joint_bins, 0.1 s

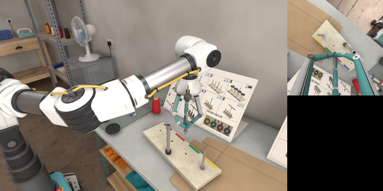R joints 108 71 -87 55 -96 104 67, 538 -636 170, -1 0 -100, -10 100 0, 2, tips 0 -8 199, 4 2 199, -8 6 199. Torso joints 284. Base. Camera 73 -961 630, 55 67 -50, 75 -66 -6

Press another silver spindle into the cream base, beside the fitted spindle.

122 129 128 129 130 122 128 2 128 128 128 128 128 128 128 128 128 128 128 128 128
